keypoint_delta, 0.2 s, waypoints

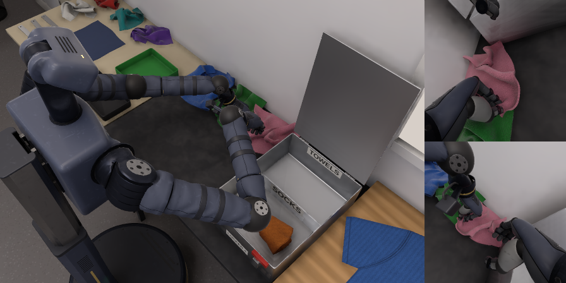R 103 1108 888, 0 100 0, 65 0 76, 44, tips 15 17 124, 21 76 125, 4 77 126, -12 78 122, -27 80 109. L 82 1243 1032, -15 99 3, -97 -15 21, 1, tips 17 -36 125, 21 -52 126, 5 -52 127, -13 -47 122, -28 -49 109. Base. Camera 2062, -1 79 61, 100 1 0

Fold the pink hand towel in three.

R500500500498501497503501504t500500500i500500500m500500500r500500500l500500500 L498498501503501498494500500t502465483i498519492m500512494r500501500l500499500 B500500500
